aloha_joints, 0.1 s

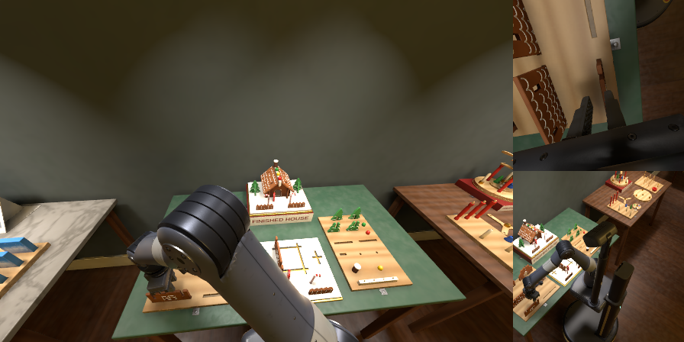R joints -59 43 85 0 52 145, 305 406 126, 0 -1 -100, -100 -8 0, 20. Torso joints 580. Base. Camera 28 146 782, 81 -9 -59, -11 -99 0
[-1.030, 0.757, 1.480, -0.008, 0.908, 2.528, 0.18, 0.580, 0.000, 0.000, 0.000]

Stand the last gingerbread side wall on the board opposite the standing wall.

[-1.061, 0.817, 1.418, 0.003, 0.904, 2.639, 0.18, 0.581, 0.000, 0.000, 0.000]
